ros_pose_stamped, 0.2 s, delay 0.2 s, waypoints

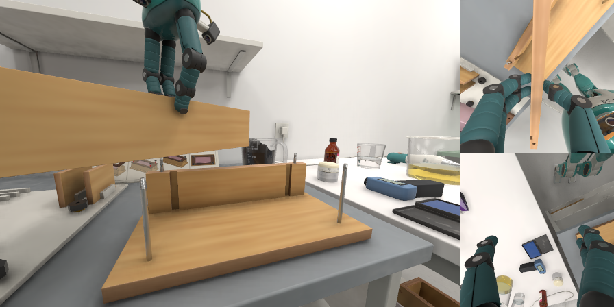R 317 -369 257, 0 -1 -100, 1 100 -1, 126, tips 0 -75 146, 12 74 147, -12 74 147. L 403 110 211, 0 1 -100, -57 -83 -1, 13, tips 0 15 145, 12 -15 147, -12 -15 147. Base. Head 7 9. Camera 196 11 173, 98 11 -15, 12 -99 0
right_pose: {position: {x: 0.3168, y: -0.3694, z: 0.2573}, orientation: {x: 0.005, y: 1.000, z: -0.004, w: 0.002}}
right_gripper: {position: 0.1261}
right_thumb: {thumb_x: 0.0000, thumb_y: -0.0749, thumb_z: 0.1456}
right_index: {index_x: 0.0115, index_y: 0.0736, index_z: 0.1467}
right_middle: {middle_x: -0.0115, middle_y: 0.0736, middle_z: 0.1467}
left_pose: {position: {x: 0.4030, y: 0.1104, z: 0.2106}, orientation: {x: -0.955, y: 0.296, z: 0.001, w: 0.003}}
left_gripper: {position: 0.0127}
left_thumb: {thumb_x: 0.0000, thumb_y: 0.0150, thumb_z: 0.1454}
left_index: {index_x: 0.0115, index_y: -0.0148, index_z: 0.1466}
left_middle: {middle_x: -0.0115, middle_y: -0.0149, middle_z: 0.1466}
base: {forward: 0.0000, left: 0.0000, turn_left: 0.000}
head: {pan: 0.116, tilt: 0.150}

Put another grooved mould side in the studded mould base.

right_pose: {position: {x: 0.3164, y: -0.3697, z: 0.2574}, orientation: {x: 0.000, y: 1.000, z: 0.000, w: 0.000}}
left_pose: {position: {x: 0.4004, y: 0.0547, z: 0.2116}, orientation: {x: -0.905, y: 0.426, z: 0.000, w: 0.003}}
left_gripper: {position: 0.0000}
left_thumb: {thumb_x: 0.0000, thumb_y: 0.0010, thumb_z: 0.1394}
left_index: {index_x: 0.0115, index_y: -0.0021, index_z: 0.1417}
left_middle: {middle_x: -0.0115, middle_y: -0.0037, middle_z: 0.1425}
base: {forward: -0.0001, left: 0.0000, turn_left: 0.000}
head: {pan: 0.114, tilt: 0.150}
